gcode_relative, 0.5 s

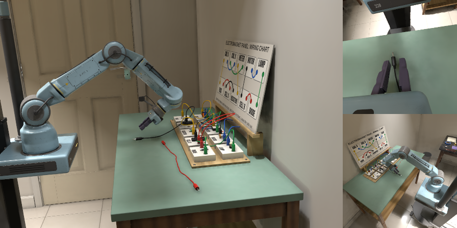R 497 63 858, -79 -7 -61, -9 100 1, 21. Base. Camera 468 -1476 1304, 11 96 -25, 99 -12 -6

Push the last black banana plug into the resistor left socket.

G91 G1 X-8.8 Y-5.7 Z-19.6 A-0.4 B2.3 C0.1 S20.7
